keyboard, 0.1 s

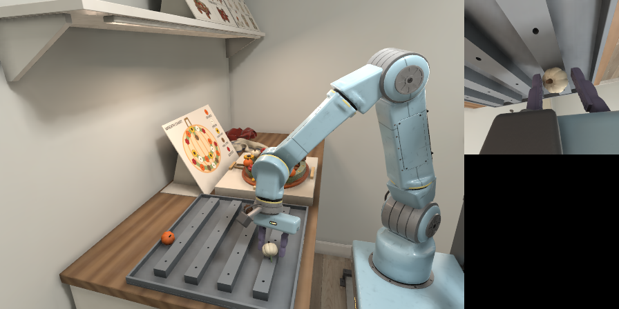R 60 453 596, -14 97 -22, 87 1 -49, 43. Base. Camera 1363, -1 34 94, 100 4 0

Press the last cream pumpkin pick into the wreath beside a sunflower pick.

> d1 k5 q2 j2
